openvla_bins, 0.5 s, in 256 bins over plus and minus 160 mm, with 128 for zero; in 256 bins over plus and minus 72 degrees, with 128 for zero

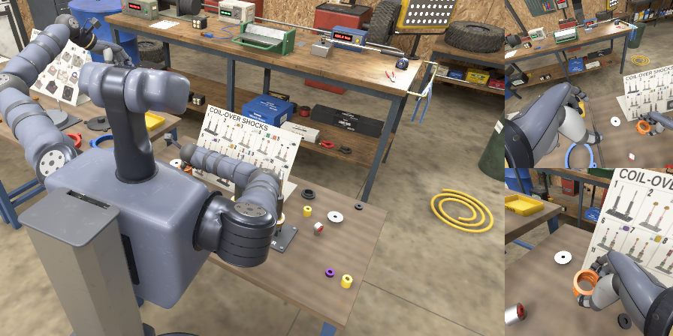R -263 1 1386, -46 58 68, 43 -52 74, 32, tips 15 14 124, 14 78 125, 6 45 63, -10 41 57, -22 42 51. L -462 -345 1268, 36 84 41, -40 53 -75, 47, tips 15 -4 124, 15 -89 125, 6 -43 74, -10 -40 66, -21 -39 59. Base. Camera 1687, 5 -80 -60

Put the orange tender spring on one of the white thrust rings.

145 63 60 128 127 127 46 128 128 128 128 128 128 128 128 128 128 129 127 128 128 128 128 128 128 128 128 128 126 128 128 128 128 128 128 128 128 128 128 128 128 128 128 128 128 128 128
